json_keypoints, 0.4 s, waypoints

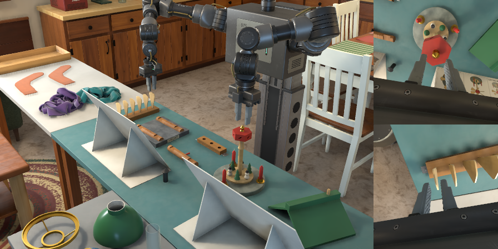R 420 -412 138, 0 0 -100, 100 -3 0, 20. L 545 312 271, 0 0 -100, 1 100 0, 34. Base. Camera 1530 1144 912, -58 -67 -46, -75 66 -1
{"right": {"points": [420.0, -412.0, 258.3, 399.9, -411.4, 138.3, 439.8, -412.5, 138.2]}, "left": {"points": [544.8, 312.0, 390.6, 545.3, 339.1, 270.6, 544.7, 285.1, 270.6]}, "base": [0.0, 0.0, 0.000]}

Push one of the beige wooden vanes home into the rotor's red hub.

{"right": {"points": [419.8, -411.9, 258.5, 399.7, -411.3, 138.5, 439.5, -412.4, 138.4]}, "left": {"points": [543.6, 311.5, 354.7, 544.1, 338.6, 234.8, 543.5, 284.6, 234.7]}}
